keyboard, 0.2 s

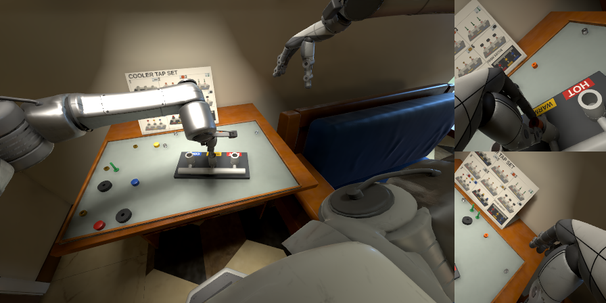R 201 171 503, 0 100 0, -49 0 87, 104, tips 9 -10 133, 25 112 135, 7 113 135, -11 113 131. L -61 412 418, 0 100 0, 8 0 -100, 6, tips 16 -34 134, 18 -64 135, 7 -48 68, -11 -47 60. Base. Camera 509, 0 70 71, 100 0 0

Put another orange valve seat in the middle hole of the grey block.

L> a1 f1 s1 x6
